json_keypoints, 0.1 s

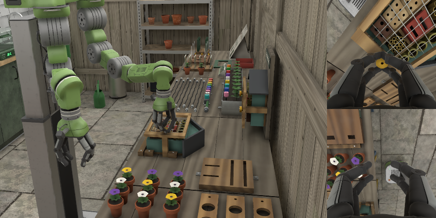R 294 -569 209, 0 0 -100, -100 -1 0, 42, tips 18 -29 146, 18 29 146, -18 29 146, -18 -29 147. L 494 -119 133, 0 0 -100, 70 71 0, 0, tips 20 2 146, 18 -5 146, -18 -5 146, -18 9 146. Base. Camera 788 -1544 771, -19 92 -35, 98 19 -3
{"right": {"points": [294.2, -568.9, 328.8, 325.1, -568.6, 208.8, 263.4, -568.9, 208.8], "thumb": [18.4, -28.9, 146.2], "index": [18.4, 28.7, 146.5], "middle": [-18.4, 28.7, 146.3], "ring": [-18.4, -28.6, 146.7]}, "left": {"points": [494.3, -119.3, 253.4, 501.1, -112.2, 133.4, 487.1, -126.5, 133.4], "thumb": [20.1, 2.3, 146.0], "index": [18.4, -4.6, 146.4], "middle": [-18.4, -4.9, 146.1], "ring": [-18.4, 8.5, 146.3]}, "base": [0.0, 0.0, 0.000]}

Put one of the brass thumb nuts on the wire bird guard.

{"right": {"points": [294.4, -568.9, 328.7, 325.4, -568.6, 208.7, 263.5, -569.0, 208.7], "thumb": [18.4, -28.3, 146.2], "index": [18.4, 28.5, 146.4], "middle": [-18.4, 28.8, 146.3], "ring": [-18.4, -28.8, 146.7]}, "left": {"points": [494.2, -119.3, 250.6, 501.2, -112.3, 130.6, 487.2, -126.6, 130.6], "thumb": [18.9, -4.3, 142.9], "index": [18.4, 7.4, 140.4], "middle": [-18.4, 6.6, 140.7], "ring": [-18.4, -4.0, 140.6]}, "base": [-0.2, -0.2, 0.000]}
